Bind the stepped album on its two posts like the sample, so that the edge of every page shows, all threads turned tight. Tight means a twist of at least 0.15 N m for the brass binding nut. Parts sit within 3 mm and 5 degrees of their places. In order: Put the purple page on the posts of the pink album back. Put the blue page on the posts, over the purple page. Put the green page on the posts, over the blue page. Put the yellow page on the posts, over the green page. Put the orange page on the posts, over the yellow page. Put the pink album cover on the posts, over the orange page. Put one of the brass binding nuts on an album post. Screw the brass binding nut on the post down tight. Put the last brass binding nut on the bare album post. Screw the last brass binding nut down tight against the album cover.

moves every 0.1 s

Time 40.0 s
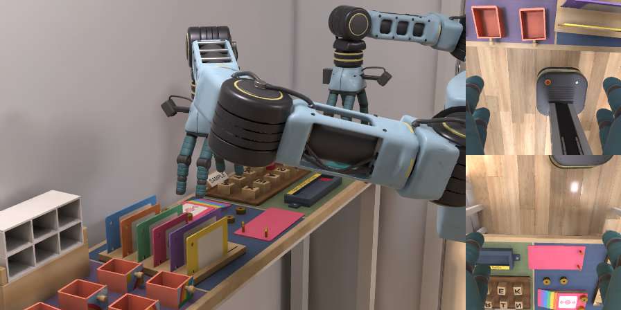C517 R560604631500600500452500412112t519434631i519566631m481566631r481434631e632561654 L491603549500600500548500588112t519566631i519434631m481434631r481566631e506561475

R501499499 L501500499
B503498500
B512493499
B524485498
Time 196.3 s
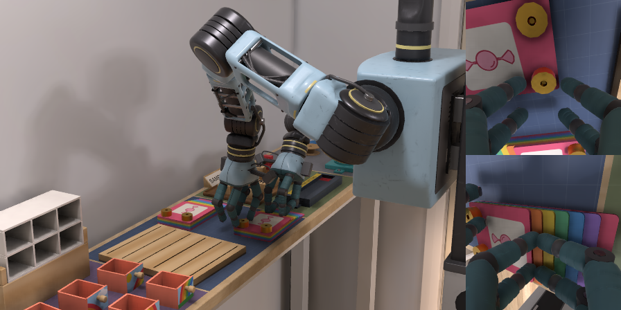C517 R525657648473584453542554573000t519490631i519501626m481498626r481485630e609591699 L502653631493600505436499423033t518524631i519476631m481476631r481524631e497550569

hold
hold
hold
L501498500500501500500t500496501i500505500m500505500r500495500
L501497500500502500500
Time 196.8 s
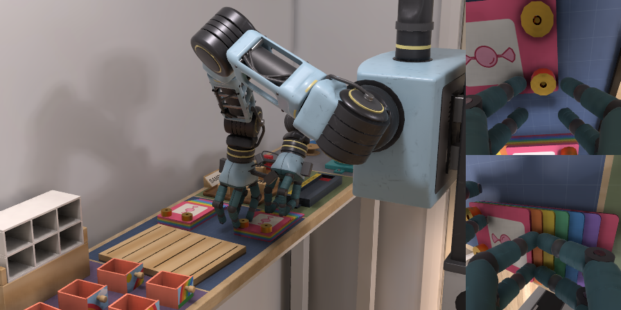C517 R525657648473584453542554573000t519490631i519501626m481498626r481485630e609591699 L502653630493600504443499418031t518523631i519476631m481477631r481523631e497549570

Lt500496500i500505500r500495500
L500499500500502500500t500494500i500505500m500505500r500495500
L500500500500504500500t500498500i500502500m500501500r500499500
L501500500500508500500t500495498i500507498m500506498r500494498
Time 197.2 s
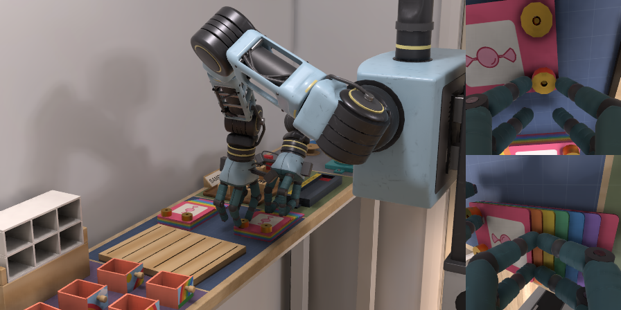C517 R525657648473584453542554573000t519490631i519501626m481498626r481485630e609591699 L502652631493600504441499420022t518519632i519481631m481482631r481518631e497549569

L502500501500518500500t500491496i500513494m500512495r500488495
L503500502500530500500t500488495i500518492m500516493r500484493
L505501503500544500500i500517493m500512495r500488495
L507501503500556500500t500488496r500492497
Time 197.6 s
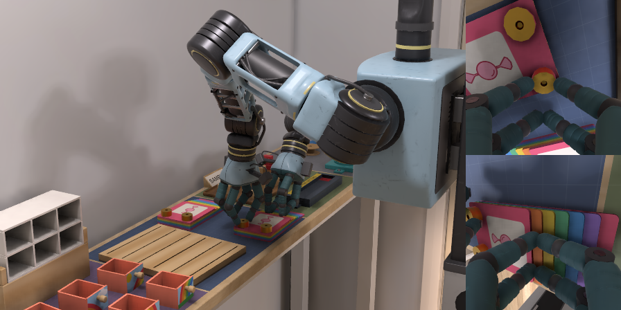C517 R525657648473584453542554573000t519490631i519501626m481498626r481485630e609591699 L503652631494600506419499442018t518517630i519483630m481494626r481506626e495551568

L509501503500563500500t500493498i500511496m500500501r500500501
L509501501500565499500t500496499i500507498m500496502r500504502
L510501499500566499500
L509502497500566499500
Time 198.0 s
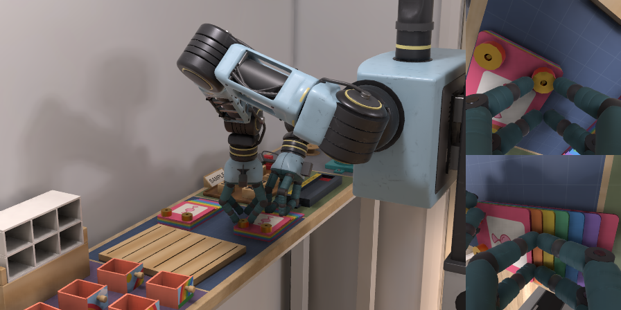C517 R525657648473584453542554573000t519490631i519501627m481498626r481485630e609591699 L505652632500600508400499504018t518517630i519483630m481492628r481508628e491556565

L509502496500566500500e492514494
L508502494500565500500e493513494
L506501494501558500500e494511495
L504501494500547499500
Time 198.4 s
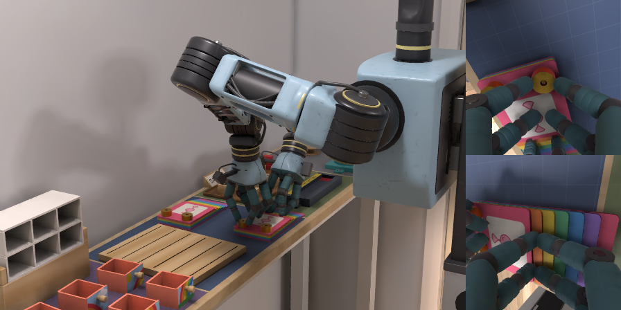C517 R525657648473584453542554573000t519490631i519501627m481498626r481485630e609591699 L509652631506600506438499578019t518517630i519483631m481490628r481510628e488561563

L502501496500530499500
hold
hold
hold
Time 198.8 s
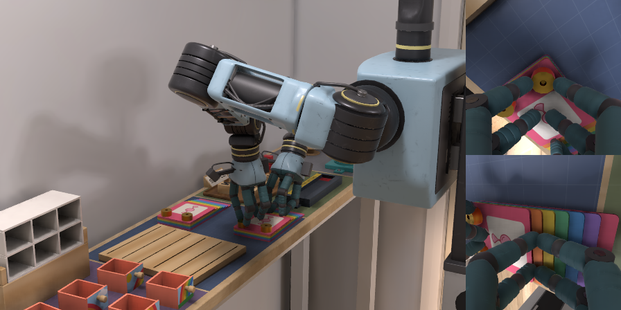C517 R525657648473584453542554573000t519490631i519501627m481498626r481485630e609591699 L509652630507600504461499592019t518517630i519482631m481490628r481510628e487562562

hold
L501501498500509500500i500509497
L501501497500519500500
L501501495500531500500
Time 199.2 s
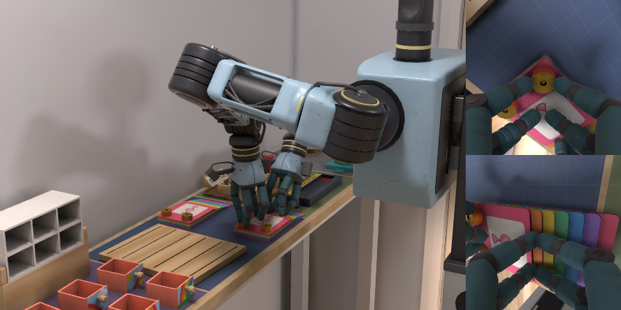C517 R525657648473584453542554573000t519490631i519501627m481498626r481485630e609591699 L509652629507600503466499594018t518517630i519482631m481490628r481510628e487563562

L501502494500539500500
L500502493500545500500
L500501493500547500500
L499501493500547499500
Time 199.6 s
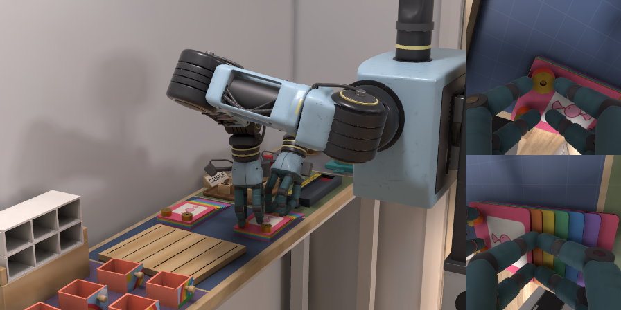C517 R525657648473584453542554573000t519490631i519501627m481498626r481485630e609591699 L510652627508600500511499599018t518517630i519482631m481490628r481510628e486565561

L498501493500547499500
L496501494500547499500e499504499
L496501494500547500500e500501500
L495501495500547500500
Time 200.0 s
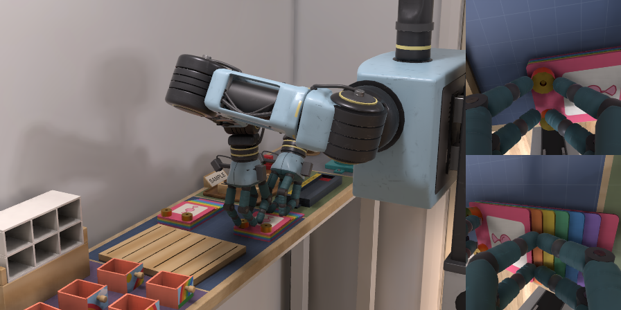C517 R525657648473584453542554573000t519490631i519501627m481498626r481485630e609591699 L508652625506600495568499574018t518517630i519482631m481490628r481510628e485567560

L495501496500547500500
L494502496500547500500
L494502497500547500500
L494502498500547500500
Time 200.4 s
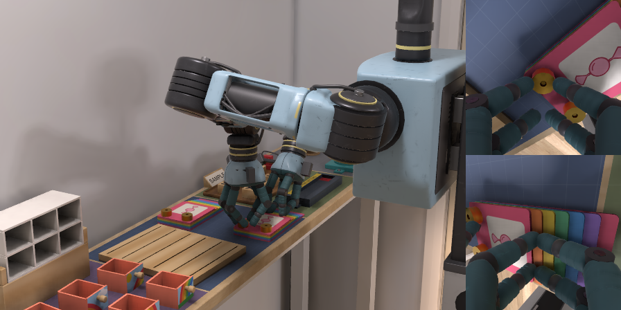C517 R525657648473584453542554573000t519490631i519501627m481498626r481485630e609591699 L506652624503600493596499526017t518516630i519483630m481490628r481510628e485568560

L494502499500546500500
L495502500499540500500
L496502500499533500500
L498502499499521500500
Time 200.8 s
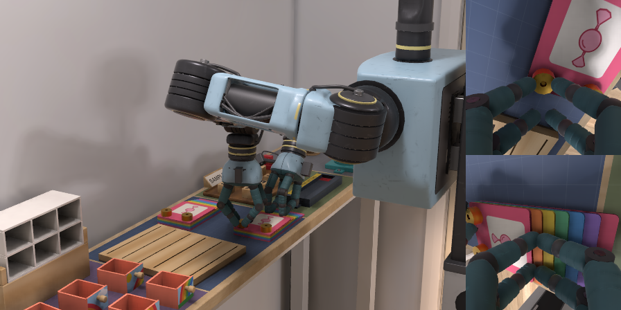C517 R525657648473584453542554573000t519490631i519501627m481498626r481485630e609591699 L504652624499600493597500478013t518515629i519486629m481490628r481510628e485569560

Lt500496500i500506499m500502500r500498500
L500503499t500496499i500507498m500503499r500497499
Lt500495499i500509498m500505499r500495499
Lt500494498i500510497m500505498r500495498
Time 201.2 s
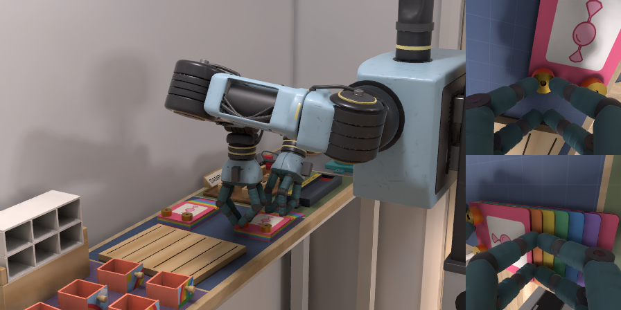C517 R525657648473584453542554573000t519490631i519501627m481498626r481485630e609591699 L504652624498600493595500469008t518512629i519488629m481492628r481507628e485569560

L500503499499501500500i500511497m500505498r500495498
L499504499499507500500t500494498i500512495m500506497r500494497
L498504499499515500500t500493498i500513495m500507497r500493497
L497504500500524500500t500492497i500514494m500508496r500492496
